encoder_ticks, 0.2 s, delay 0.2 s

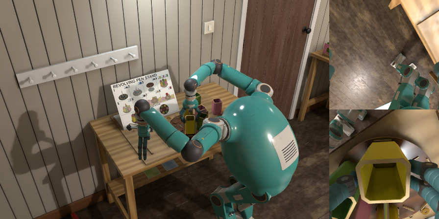R joints 142 21 -74 95 -69 90 -120, 331 144 932, 0 0 -100, 69 72 -1, 53, tips 0 -35 145, 12 35 147, -12 35 147. L joints 116 141 -66 108 -65 110 -53, 262 548 1009, 0 0 -100, 61 -79 0, 126, tips 0 75 145, 12 -74 147, -12 -74 147. Torso joints 331. Base. Camera -673 1273 1998, 61 -57 -55, -69 -72 -3
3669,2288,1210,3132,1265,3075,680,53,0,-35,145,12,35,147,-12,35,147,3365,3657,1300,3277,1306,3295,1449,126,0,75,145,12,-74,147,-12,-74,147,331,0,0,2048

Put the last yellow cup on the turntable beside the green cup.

3660,2293,1204,3150,1252,3065,688,38,0,-23,143,12,26,145,-12,25,146,3365,3657,1300,3277,1306,3295,1449,126,0,75,145,12,-74,147,-12,-74,147,331,0,0,2048
